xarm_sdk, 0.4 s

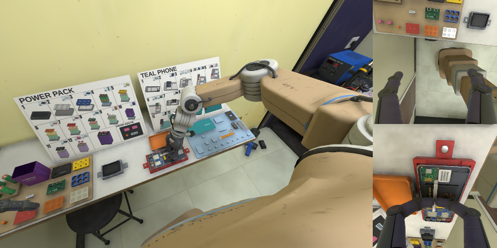R 407 -139 21, 8 30 -95, -99 15 -4, 1, tips 0 -9 130, 0 8 131. L 329 308 235, 0 0 -100, 0 -100 0, 126, tips 0 75 146, 0 -74 147. Base. Head -30 50. Camera 85 -38 618, 55 -33 -77, -51 -86 0
right.set_servo_cartesian([407.3, -138.9, 21.3, -177.6, 18.0, -97.9])
right.set_gripper_position(3)
right.move_thumb(0.0, -9.1, 129.8)
right.move_index(0.0, 8.0, 130.7)
left.set_servo_cartesian([328.8, 308.3, 235.3, 179.9, 0.1, 0.0])
left.set_gripper_position(850)
left.move_thumb(0.0, 74.6, 146.0)
left.move_index(0.0, -74.0, 146.5)
base.move(0.0, 0.0, 0.0)
head.move(-30.5, 49.8)

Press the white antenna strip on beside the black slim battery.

right.set_servo_cartesian([407.3, -138.9, 21.3, -177.7, 18.1, -97.9])
right.set_gripper_position(48)
right.move_thumb(0.0, -13.1, 129.8)
right.move_index(0.0, 12.1, 130.6)
left.set_servo_cartesian([328.7, 308.2, 235.3, 179.9, 0.2, 0.0])
